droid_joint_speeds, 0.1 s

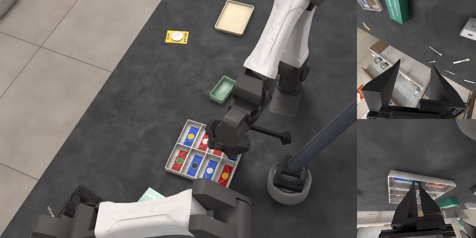R joints 75 -2 131 36 108 48, 150 -41 16, 36 15 -92, -43 90 -2, 9. L joints -12 -2 117 45 47 -20, 368 260 112, 40 -61 -69, 39 79 -48, 75. Camera -13 708 1282, 21 -53 -82, -95 -31 -4

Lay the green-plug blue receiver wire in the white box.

[0.00, -0.09, -0.06, 0.24, -0.02, -0.01, 0.87, 0.00, 0.00, 0.00, 0.00, 0.00, 0.00, 0.00]
